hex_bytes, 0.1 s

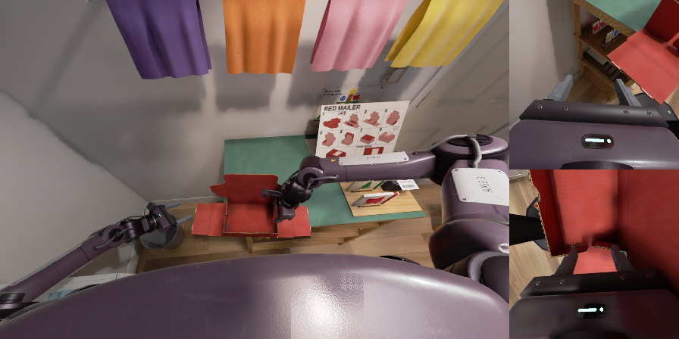R 90 666 242, -21 98 2, 2 -1 100, 63. L -323 745 274, 57 60 57, 71 0 -71, 80. Base. Head -5 56. Camera 1587, 0 83 56, 100 0 0

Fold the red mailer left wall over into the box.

8008008008008008006817D6857881800800800454800800800800800
